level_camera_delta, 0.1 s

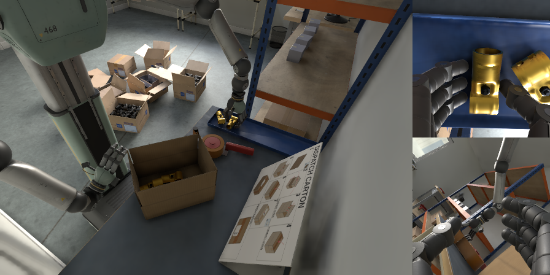R -321 680 572, 48 -46 75, 12 -81 -58, 50, tips 0 -34 145, 23 33 146, 0 33 147, -23 33 147. L 169 752 848, -1 100 0, -87 -1 50, 39, tips 0 31 145, 23 -24 146, 0 -25 146, -23 -25 146. Base. Camera 776, 3 72 70, 100 -4 0

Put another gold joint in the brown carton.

R500500500500500500501t500500500i500500500m500501500r500500500 L500500500500500500497t500501500i500504500m500504500r500504500 B500500500
